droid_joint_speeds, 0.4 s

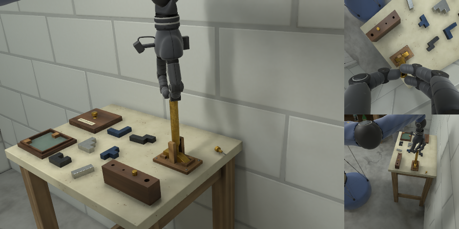R joints 101 20 -103 84 -82 11 108, 859 -51 197, 1 0 -100, 70 71 0, 2, tips 0 -14 158, 15 5 158, -15 17 161. Torso joints 681. Camera 187 -532 509, 74 54 -40, 56 -83 -7

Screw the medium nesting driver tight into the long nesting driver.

[0.04, -0.01, -0.07, 0.02, 0.06, 0.04, 1.39, 1.00, 0.000, 0.000, 0.000, 0.000, 0.000, 0.000, 0.000, -0.002, -0.003, 0.000]
